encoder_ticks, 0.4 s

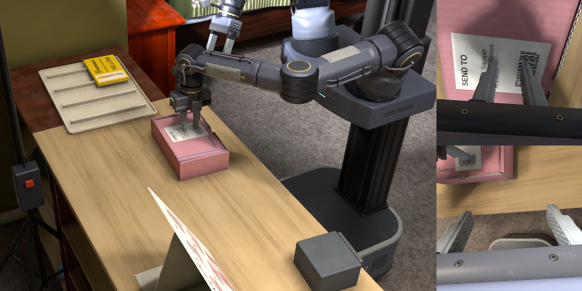R joints -55 53 -84 135 96 54 -89, 404 -194 914, 45 28 -85, 1 -95 -31, 90. L joints 3 92 66 59 -90 84 -36, 569 -49 796, 0 -1 -100, -100 5 0, 27. Torso joints 515. Base. Camera 1266 1276 1870, -41 -68 -61, -87 49 4
1421,2646,1088,3583,3136,2666,1032,90,2082,3096,2796,2719,1020,3009,1643,27,515,0,0,2048

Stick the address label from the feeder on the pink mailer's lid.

1423,2647,1090,3582,3138,2666,1032,90,2087,3112,2805,2715,1002,3010,1640,27,516,0,0,2048
